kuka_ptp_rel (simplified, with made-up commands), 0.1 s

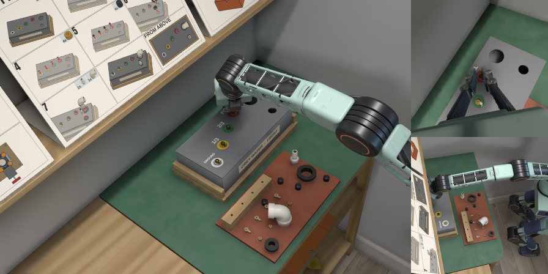R joints -36 53 -28 54 -2 55 49, 755 197 920, 48 -23 -85, -43 -90 1, 17. Torso joints 230. Base. Camera -160 704 1871, 64 -28 -71, -49 -87 -10

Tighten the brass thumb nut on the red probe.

PTP_REL {A1 2.35, A2 -2.71, A3 3.58, A4 4.04, A5 0.29, A6 -4.58, A7 -8.45}
GRIP(24.9)
